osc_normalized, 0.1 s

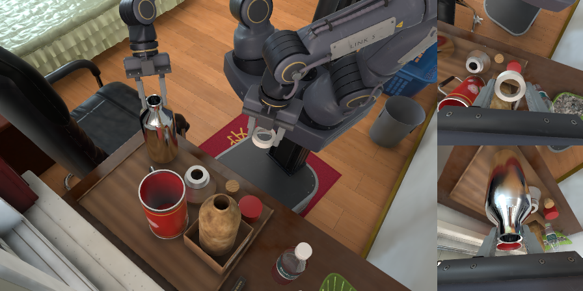R 484 -101 267, 23 50 -83, -91 42 1, 42. L 359 179 323, 0 0 -100, -47 88 0, 52. Base. Camera 724 427 889, -38 -42 -82, -78 62 5

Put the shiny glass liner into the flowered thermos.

[-0.002, -0.001, 0.120, 0.004, -0.006, -0.015, 0.38, 0.000, 0.000, 0.000, 0.000, 0.000, 0.000, 0.19, 0.000, 0.000, 0.000]
